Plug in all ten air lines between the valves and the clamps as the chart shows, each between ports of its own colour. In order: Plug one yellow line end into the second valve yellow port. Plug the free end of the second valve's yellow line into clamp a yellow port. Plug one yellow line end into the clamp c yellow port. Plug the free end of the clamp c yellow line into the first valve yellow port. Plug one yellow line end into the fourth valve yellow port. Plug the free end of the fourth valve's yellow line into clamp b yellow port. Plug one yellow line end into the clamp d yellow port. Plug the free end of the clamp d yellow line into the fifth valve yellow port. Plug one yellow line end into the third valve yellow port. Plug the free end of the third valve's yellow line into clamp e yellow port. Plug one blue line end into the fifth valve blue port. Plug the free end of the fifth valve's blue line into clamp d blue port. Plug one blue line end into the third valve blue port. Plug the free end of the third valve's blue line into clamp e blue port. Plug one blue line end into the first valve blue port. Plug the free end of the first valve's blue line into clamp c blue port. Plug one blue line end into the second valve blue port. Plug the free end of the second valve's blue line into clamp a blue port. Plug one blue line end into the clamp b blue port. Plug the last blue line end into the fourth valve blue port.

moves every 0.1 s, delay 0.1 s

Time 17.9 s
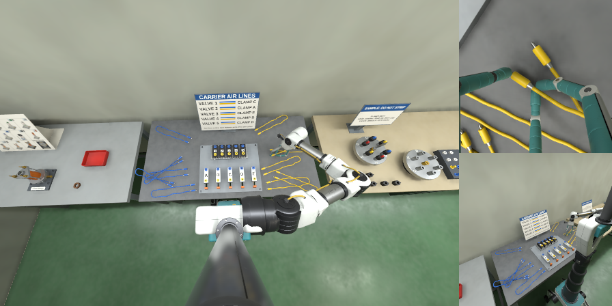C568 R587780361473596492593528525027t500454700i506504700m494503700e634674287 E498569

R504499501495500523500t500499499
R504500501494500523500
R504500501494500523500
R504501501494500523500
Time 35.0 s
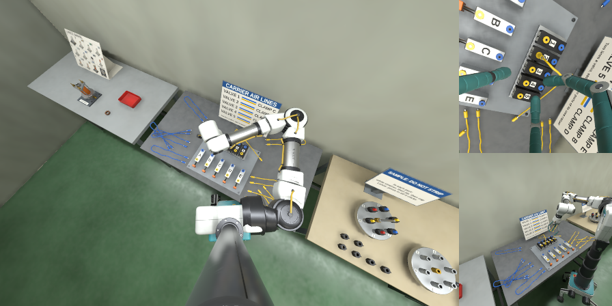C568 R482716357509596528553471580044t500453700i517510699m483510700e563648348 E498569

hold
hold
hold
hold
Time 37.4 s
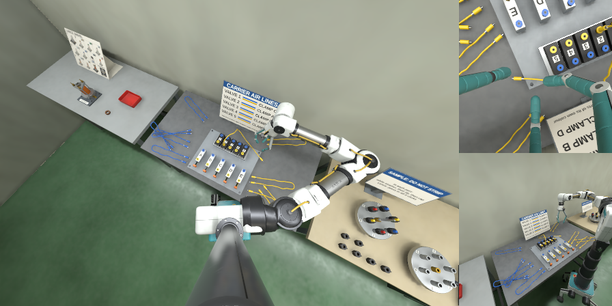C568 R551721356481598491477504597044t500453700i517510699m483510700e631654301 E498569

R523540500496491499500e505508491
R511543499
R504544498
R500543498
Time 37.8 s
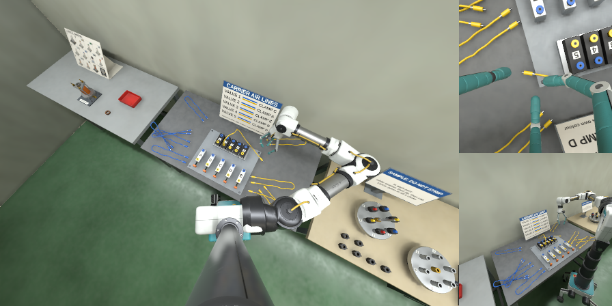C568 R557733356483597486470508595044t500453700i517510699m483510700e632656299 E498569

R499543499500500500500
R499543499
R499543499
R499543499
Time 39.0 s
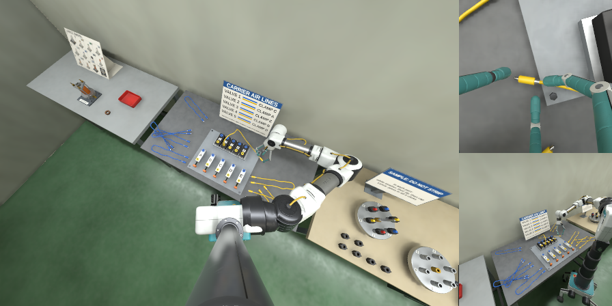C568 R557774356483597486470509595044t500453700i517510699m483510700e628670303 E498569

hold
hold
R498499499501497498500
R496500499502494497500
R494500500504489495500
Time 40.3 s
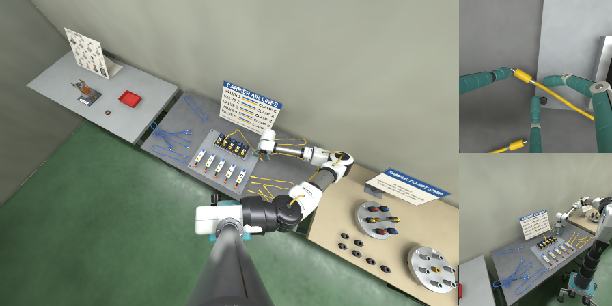C568 R555777357502600497439504579044t500453700i517510699m483510700e623674309 E498569

R499509499
R499506499500499500500
hold
Ri500501501
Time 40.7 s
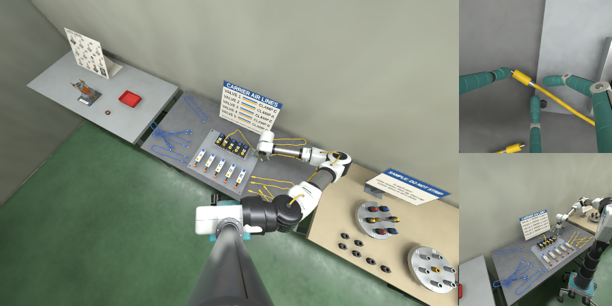C568 R555780357503600497437504578044t500453700i517509699m483509699e623675309 E498569

Rm499502501
Ri501502502
Ri495498502m505499502
Rm506498501
hold
Ri499500501m500500501
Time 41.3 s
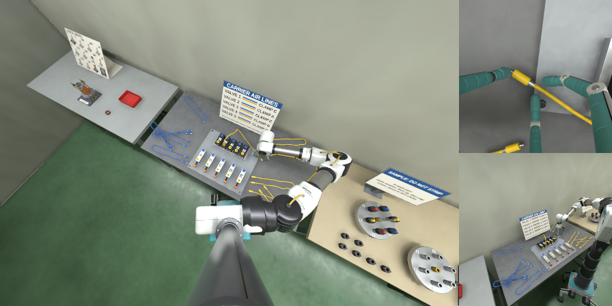C568 R555779357502600497437503578039t500453700i514508701m487508701e623675309 E498569

Ri498499500m501500500
Rm502500500
Rm503499500
Ri499500500
Rm502499501
Ri500501501m500500502
Ri501501501m499500502
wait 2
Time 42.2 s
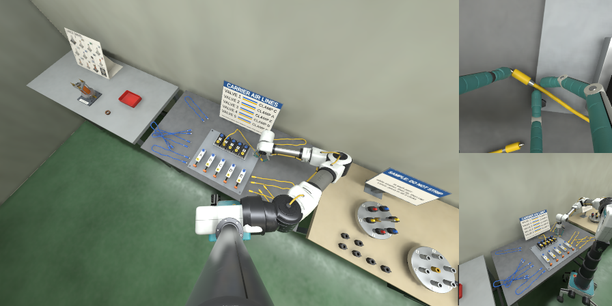C568 R555779357502600498437503578035t500453700i513507701m492507701e623675309 E498569

R506499497498498499500
R513496496496496497500
R523496496494492495500
R528497497493489494500i499500501m499500501
R532498497493487493500i499500500e502492500
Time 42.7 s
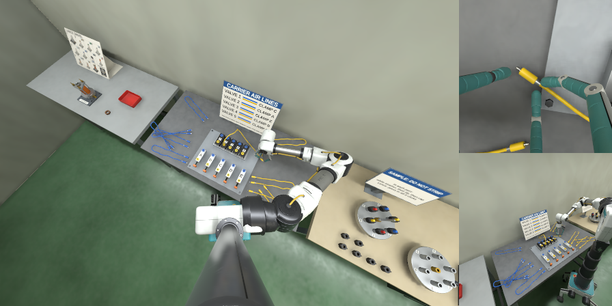C568 R560778356506600493433509573037t500453700i514508701m490507702e624673308 E498569

R528498496493488493500m501500500e501493501
R518498497e500494502
hold
R501499499500499499500
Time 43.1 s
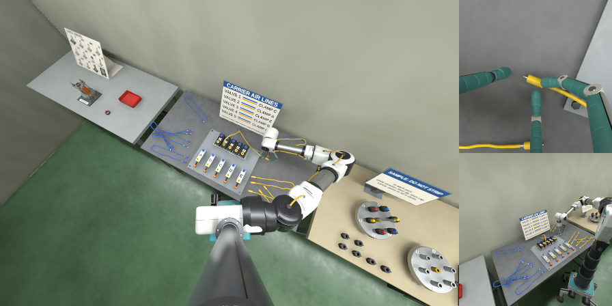C568 R569778355513598488425518564036t500453700i513508701m491507703e624672309 E498569

Ri499499501
hold
Ri502501500m495501499
Ri503502499
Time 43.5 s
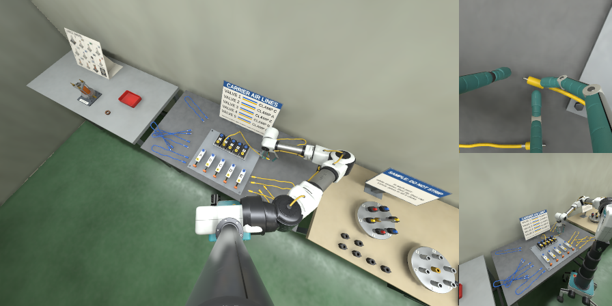C568 R570778355514598488425519563036t500453700i512508702m491507703e624671309 E498569

Rm495502499
Ri502501499m495502498
Rm496502499
Ri501500499m498501499
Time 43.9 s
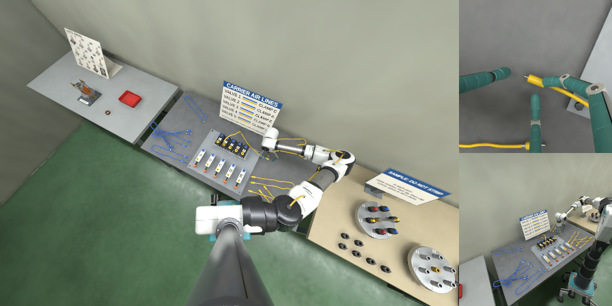C568 R570778355514598488425519563042t500453700i515509701m485509701e623671309 E498569

Ri501500499
hold
hold
hold
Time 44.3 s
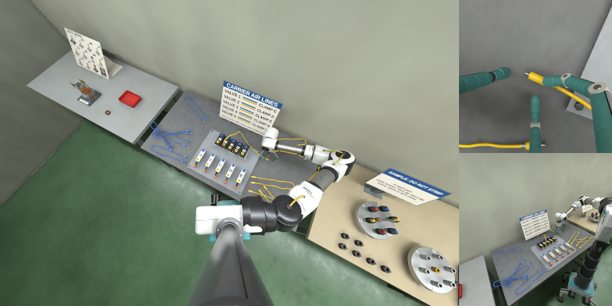C568 R570778355514598488425519563044t500453700i516509700m483510700e623671309 E498569

R499492499
R498487499
R494484499501500502500
R490486499503500503500
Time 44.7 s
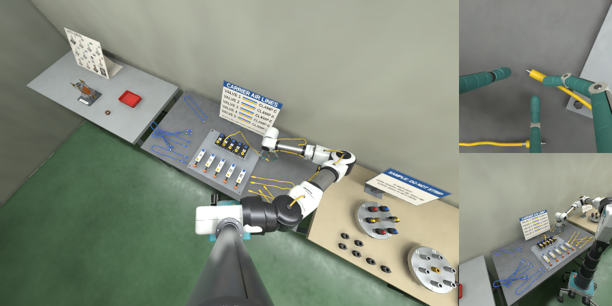C568 R569776355514598488425519563044t500453700i517509700m483510700e624670308 E498569

R486489499504500505500
R484492499505500505500
R483494499505500506500
R483495499504500505500
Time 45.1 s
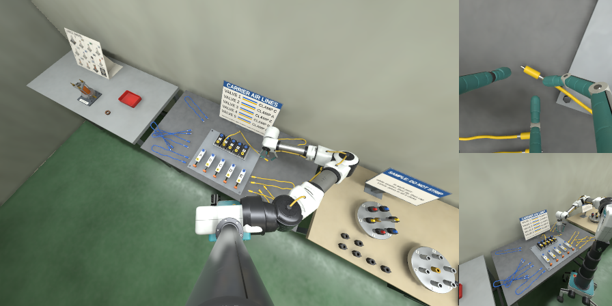C568 R565773355509599493424511564044t500453700i517509700m483510700e626669306 E498569

R488496499503500504500
hold
hold
hold
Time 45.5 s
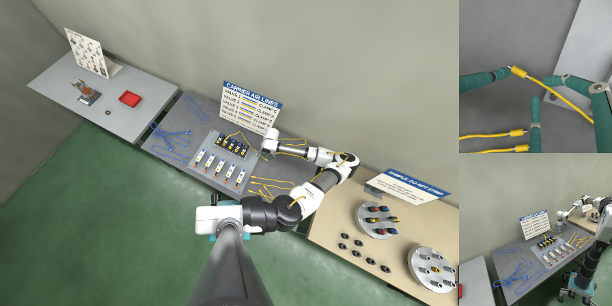C568 R561772356504600496424506564044t500453700i517509700m483510700e626670306 E498569

hold
hold
hold
R499500499
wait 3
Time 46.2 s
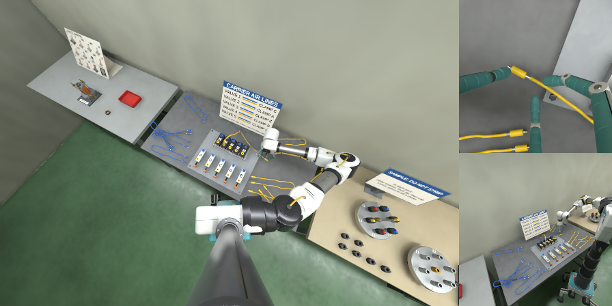C568 R561772356504600496424506564044t500453700i517509700m483510700e626670306 E498569

R502502499501498500500
R504506498501496501500
R505511497501495501500
R504514497501496501500
R502511498
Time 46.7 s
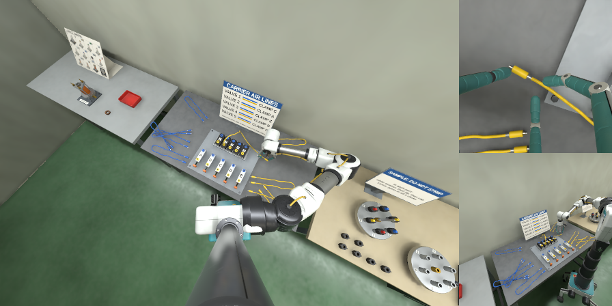C568 R562774355504600497421505562044t500453700i517509700m483510700e627670304 E498569

R500505499
hold
hold
hold
hold
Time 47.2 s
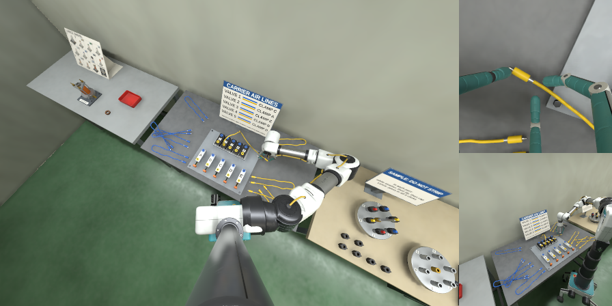C568 R563777355503600498420504560044t500453700i517509700m483510700e627671304 E498569

R499502499
R499506499501500500500
R499509499
R499509498
R499507498500499501500
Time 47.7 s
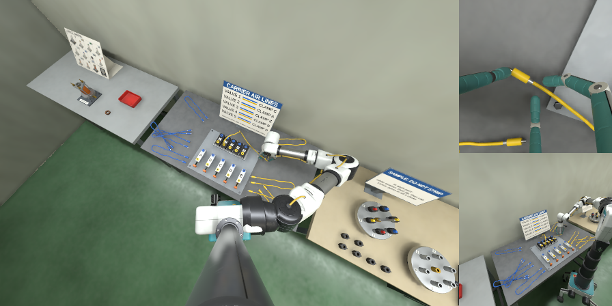C568 R563779355503600498420504560044t500453700i517509700m483510700e627672304 E498569

R499505498
R500503498
Rt500501500
Rt500501499
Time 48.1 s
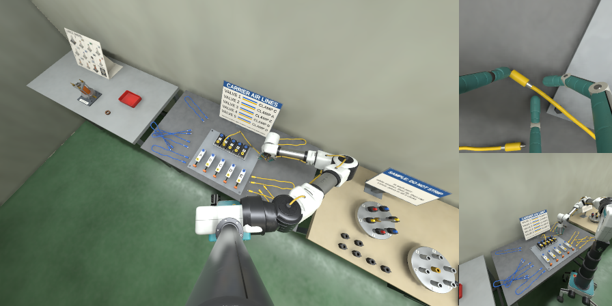C568 R563781355503600498420503560045t500452700i517509700m483510700e627673304 E498569

Rt500502499
Rt500503499
Rt500500499i499499500m502499500
Rt500501501i494497501m506497501
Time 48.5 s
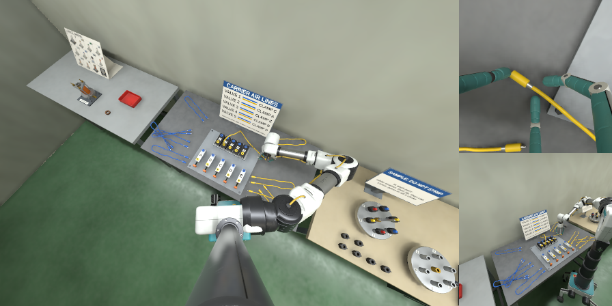C568 R563781355503600498420503560044t500454699i517509700m483510700e627673304 E498569

hold
Rt500503503i493496500m507496500
Rt500503502i493496499m507496499
Ri495497499
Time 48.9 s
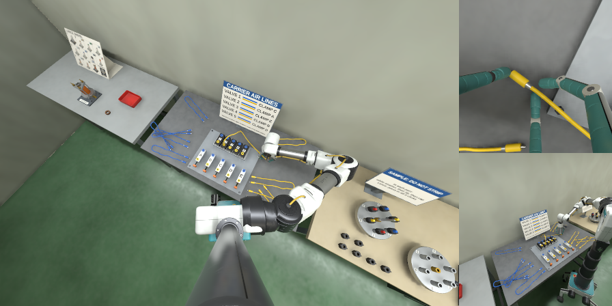C568 R563781355503600498420503560031t500453701i508505700m492505700e627673304 E498569

Rt500503499
Rt500501498
Rt500497498
Rt500496498
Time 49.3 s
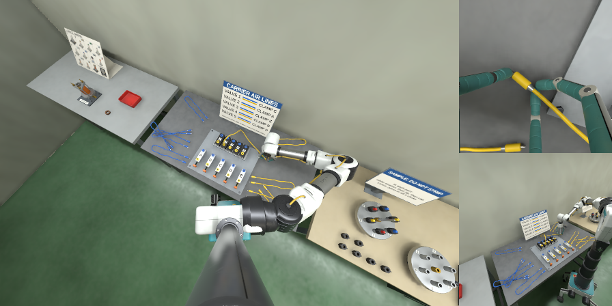C568 R563782355503600498420503560026t500455700i506503700m494503700e626673304 E498569

hold
Rt500501500
Rt500501501
Rt500501501
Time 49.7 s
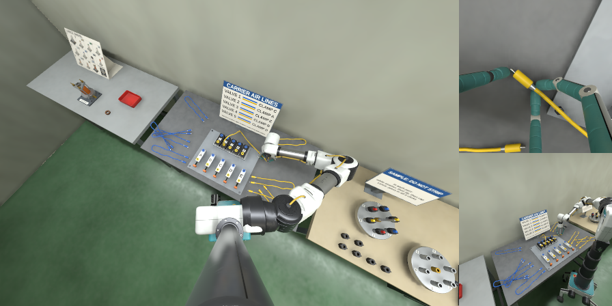C568 R563782355502600498420503560028t500452699i506503700m494504700e627673304 E498569

hold
R499498500499500498500
R498498500498500496500
R497497501495500493500
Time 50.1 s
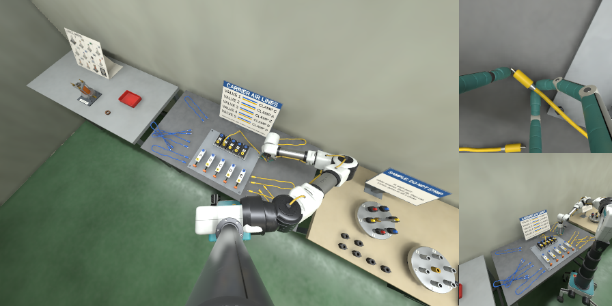C568 R563782355503600497420504559028t500453699i506503700m494504700e626673304 E498569

R497497501493501490500e482502525
R496497501490501486500
R496498501488500483500
R495499502487500482500
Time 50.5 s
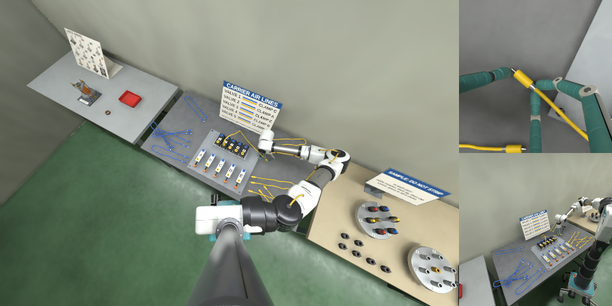C568 R563781355515598488422519559028t500453699i506503700m494503700e621674312 E498569

R495499502486500481500
R495500502486500481500
R495500502486500481500
R495500502487500483500
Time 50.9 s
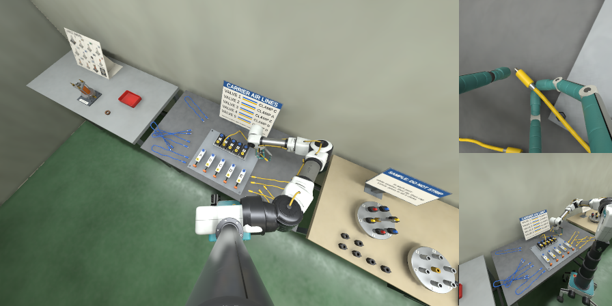C568 R563781355539588471430548552028t500453699i506503700m494503700e603678328 E498569

R495500502489500484500e457509526
R495500501491500487500e463506521
R496500501493499489500e468503517
R498500500495500493500e479500511
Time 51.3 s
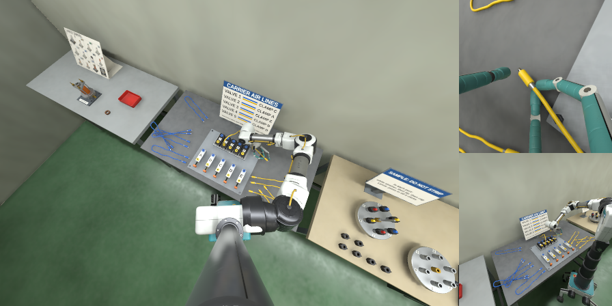C568 R563780355551577461439564546028t500453699i506503700m494503700e593680334 E498569

hold
hold
hold
R499498499
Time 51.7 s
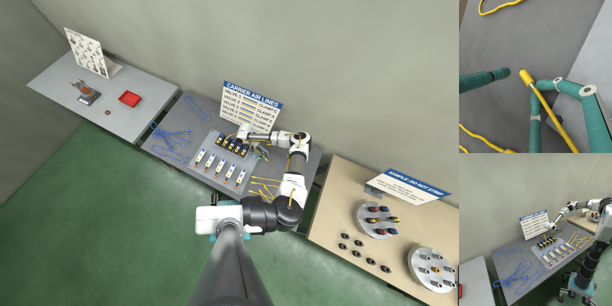C568 R563780355555573459442568544028t500453699i506503700m494503700e587680337 E498569

hold
hold
hold
R499498499
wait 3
Rt500509500
Rt500506502
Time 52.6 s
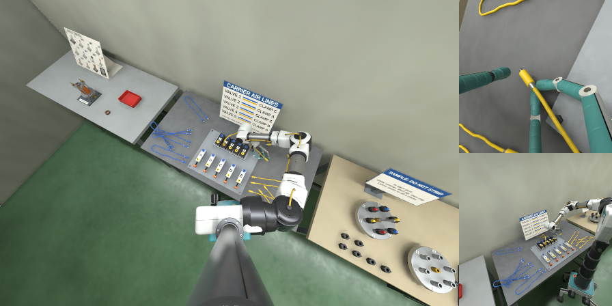C568 R563780355555573459442568544028t500453699i506503700m494503700e587680337 E498569

Rt500505502
Rt500506501
Rt500509500
Rt500509500
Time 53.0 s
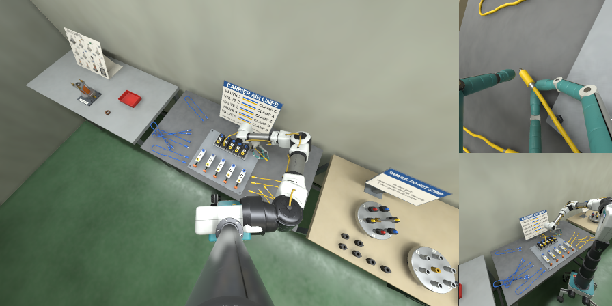C568 R563780355555573459442568544021t500463701i506503700m494503700e587680337 E498569

Rt500508500
Rt500508500
Rt500508500
Rt500508500
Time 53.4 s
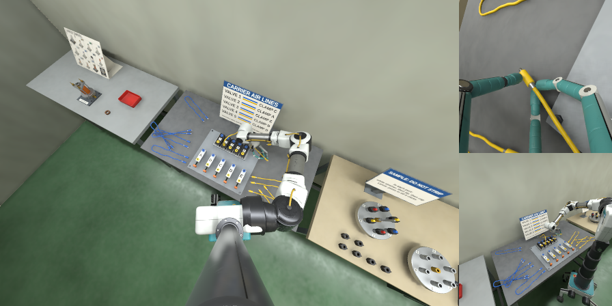C568 R563780355555573459442568544013t500475701i506503700m494503700e587680337 E498569

Rt500509499
Rt500509499
Rt500510498i499499499
Rt500510498i498498498m501499499
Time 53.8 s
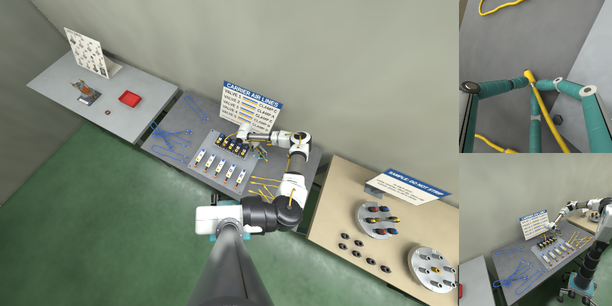C568 R563780355555573459442568544008t500483701i506504700m494504700e587680337 E498569

Rt500507498i492494497m508495497
Rt500511495i485489493m515490493
R499494499t500516493i478485489m522487489
R499486499e501485504
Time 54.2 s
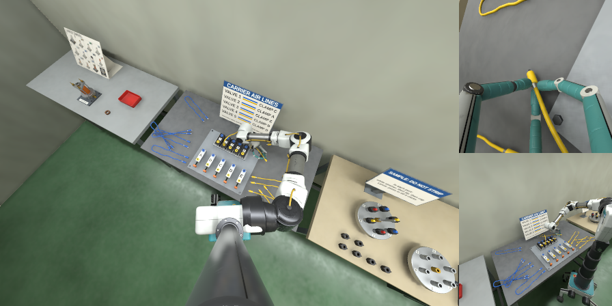C568 R563780355555573459442568544005t500487700i506505700m495503700e587680337 E498569

R499479499m521488490e503477505
R499474499t500510497i483488493m516491493e505476504
R499478499
R499486499
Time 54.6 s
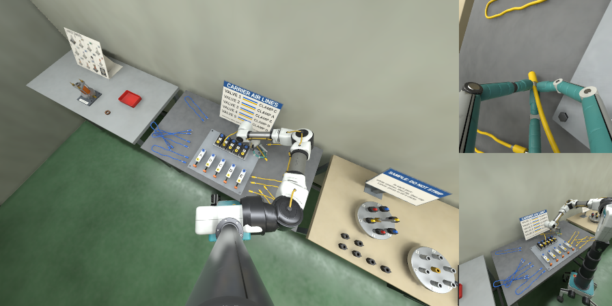C568 R563774355555573459441568544002t500489698i504505700m495501699e589672339 E498569

Ri485488492
hold
hold
hold
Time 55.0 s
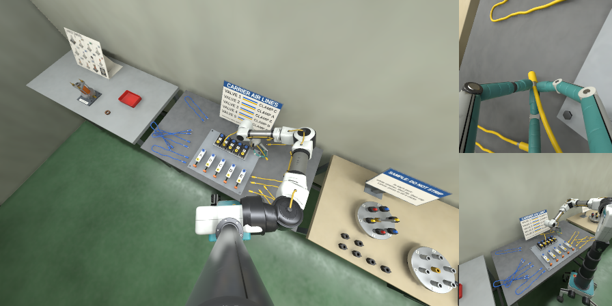C568 R563771355554573459442568544002t500489698i504505700m495501699e589672339 E498569

R497490499501501501500e501489502
R494479498502502502500e505477502
R489464498504503503500e509468501
R486454497505505504500e515467497
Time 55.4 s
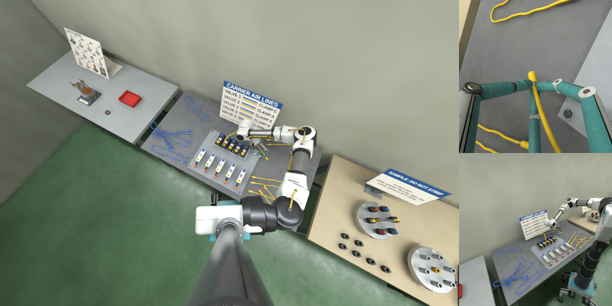C568 R562769355554574459441567545002t500489698i504505700m495501699e589669339 E498569

R484444498506506505500e517464495
R482438498507507506500e516453495
R481435497507507506500e515451492
R480434497507508506500t500512496i484488491m518491491e513454491
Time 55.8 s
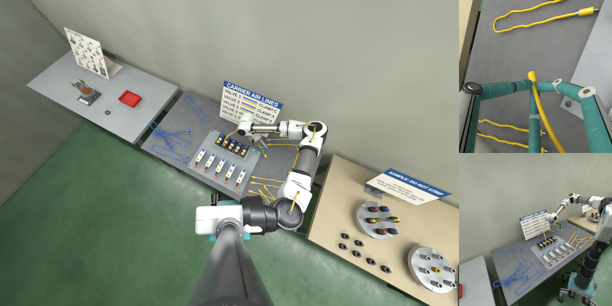C568 R557752354547580462441560553002t500489698i504505700m495501699e594655338 E498569

R479435496507508506500t500514495i482487490m520490490
R477436497507508506500t500512496i484488491m518491491
R470440496508509506500t500511496i485488492m516492492
R462446495510510506500i484488492m518491492
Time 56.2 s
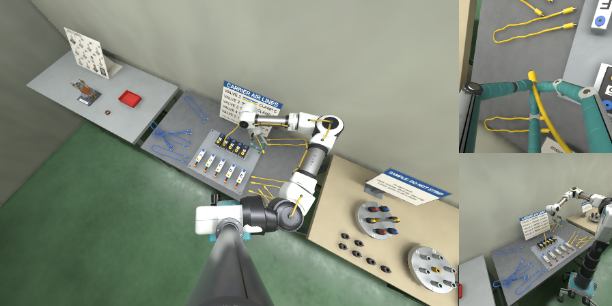C568 R548728354536587467442549565001t500489698i503505700m495501699e599638334 E498569

R452457494511511506500i485488492m516492492
R444468494512511506500e485480505
R438481494512511506500e476483510
R435490494512511505500
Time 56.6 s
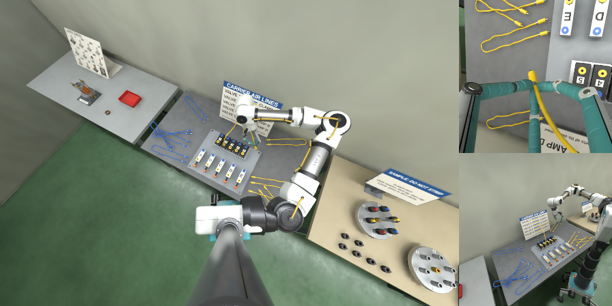C568 R531714353526593475448535578002t500489698i503505700m495501699e594630336 E498569

R434496493512511505500
R433498493513512505500
R434499493513511505500i484488492m518491492
R433498493513511504500e459499515
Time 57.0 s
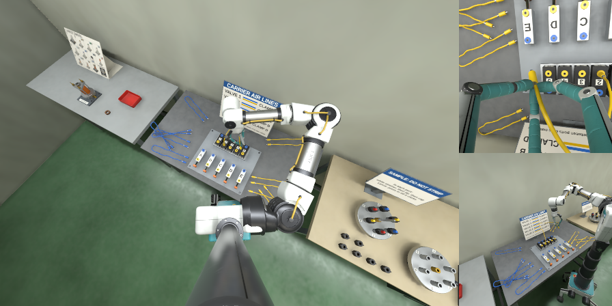C568 R508713352518597487458520588002t500489698i503505700m495501699e581627341 E498569

R433499493513511503500t500511497i485488493m517492493
R433499492513511503500i485488492
R433499492513511503500m517492492
R433499492514511503500
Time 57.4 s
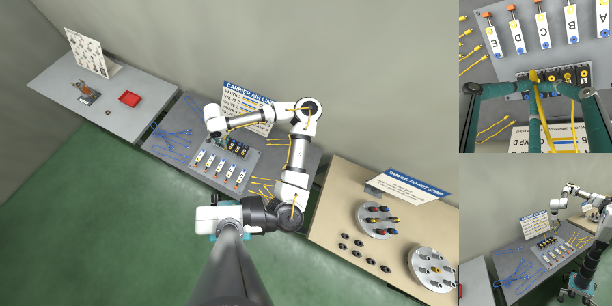C568 R486713351514599500470505595002t500489698i503505700m495501700e563626346 E498569

R433499493514512502500e436492503
R432500493514512501500e431489498
R432500493514512500500
R433502493513511500500
